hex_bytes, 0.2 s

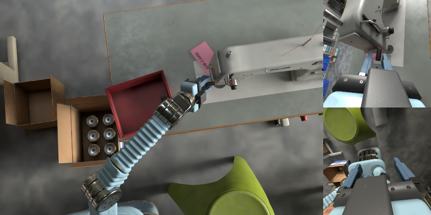R 207 1011 -602, 0 100 0, 14 0 -99, 94. L 152 1037 273, 58 58 57, 11 64 -76, 30. Camera 1962, 0 98 18, 100 0 0

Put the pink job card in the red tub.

8027FB8008008008000008027FD6E08148017DEAF8
